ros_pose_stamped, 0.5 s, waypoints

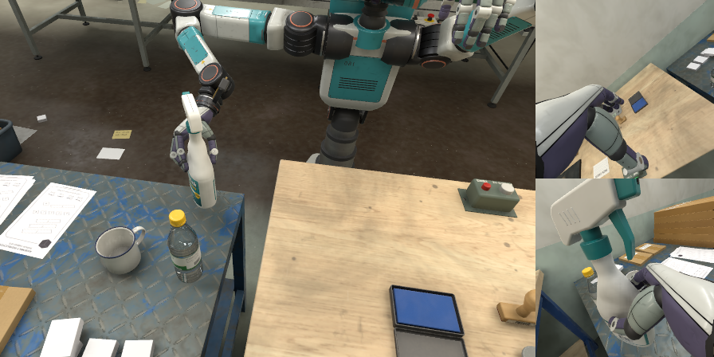R 519 -387 922, 67 42 -62, 54 -84 1, 50, tips 16 15 122, 21 79 123, 4 79 123, -12 78 119, -28 74 107. L 509 57 1276, 0 0 -100, -100 0 0, 93, tips 15 10 122, 21 -103 119, 4 -105 123, -13 -106 119, -28 -102 98. Camera 1095 -156 1467, -71 -8 -70, -15 99 3
right_pose: {position: {x: 0.5186, y: -0.3874, z: 0.9220}, orientation: {x: -0.863, y: -0.253, z: -0.421, w: 0.120}}
right_gripper: {position: 0.0495}
right_thumb: {thumb_x: 0.0160, thumb_y: 0.0146, thumb_z: 0.1224}
right_index: {index_x: 0.0210, index_y: 0.0789, index_z: 0.1232}
right_middle: {middle_x: 0.0040, middle_y: 0.0793, middle_z: 0.1231}
right_ring: {ring_x: -0.0124, ring_y: 0.0784, ring_z: 0.1192}
right_little: {little_x: -0.0280, little_y: 0.0742, little_z: 0.1073}
left_pose: {position: {x: 0.5086, y: 0.0568, z: 1.2756}, orientation: {x: 0.707, y: -0.707, z: -0.001, w: 0.001}}
left_gripper: {position: 0.0931}
left_thumb: {thumb_x: 0.0150, thumb_y: 0.0097, thumb_z: 0.1220}
left_index: {index_x: 0.0212, index_y: -0.1034, index_z: 0.1191}
left_middle: {middle_x: 0.0040, middle_y: -0.1049, middle_z: 0.1229}
left_ring: {ring_x: -0.0125, ring_y: -0.1056, ring_z: 0.1194}
left_little: {little_x: -0.0284, little_y: -0.1015, little_z: 0.0984}

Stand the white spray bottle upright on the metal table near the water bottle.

right_pose: {position: {x: 0.5046, y: -0.4232, z: 0.8468}, orientation: {x: -0.865, y: -0.245, z: -0.421, w: 0.116}}
right_gripper: {position: 0.0350}
right_thumb: {thumb_x: 0.0193, thumb_y: 0.0441, thumb_z: 0.1134}
right_index: {index_x: 0.0203, index_y: 0.0610, index_z: 0.1211}
right_middle: {middle_x: 0.0047, middle_y: 0.0685, middle_z: 0.1208}
right_ring: {ring_x: -0.0118, ring_y: 0.0735, ring_z: 0.1186}
right_little: {little_x: -0.0280, little_y: 0.0741, little_z: 0.1073}
left_pose: {position: {x: 0.5082, y: 0.0565, z: 1.2757}, orientation: {x: 0.707, y: -0.707, z: 0.000, w: 0.001}}
